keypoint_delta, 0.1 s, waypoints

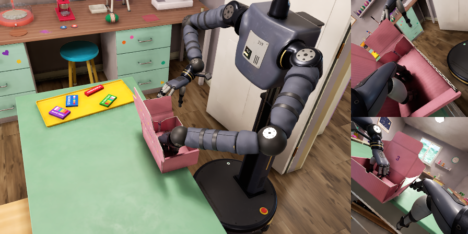R 48 917 1176, -24 87 -44, -70 -46 -54, 96, tips 15 -12 123, 21 104 125, 4 107 125, -12 107 122, -28 104 102. L 53 985 934, 0 100 -1, 33 0 -94, 34, tips 15 -22 124, 21 -71 126, 4 -72 125, -13 -73 121, -27 -74 109. Base. Camera 1853, 5 64 76, 100 -7 0

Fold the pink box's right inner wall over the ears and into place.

R495473462525500533526531511t499500500i501502500m500499500r500500500l500500500 L501511501505499491501501500t500500500i500492501m500501500r500500500l500500500 B500500499
